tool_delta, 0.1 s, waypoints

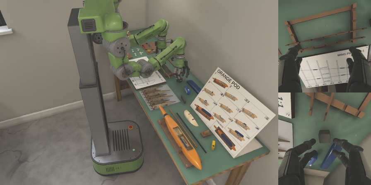R 289 947 1266, 13 98 -16, 74 1 67, 45, tips 18 -31 147, 18 31 146, -18 30 146, -18 -30 146. L 149 895 1459, 0 100 0, 14 0 -99, 126, tips 18 74 147, 18 -74 147, -18 -74 147, -18 74 147. Base. Camera 998, -1 65 76, 100 2 0

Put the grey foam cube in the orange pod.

R503500514499500501501t500500500i500500500m500500500r500500500 L501501500 B500500500
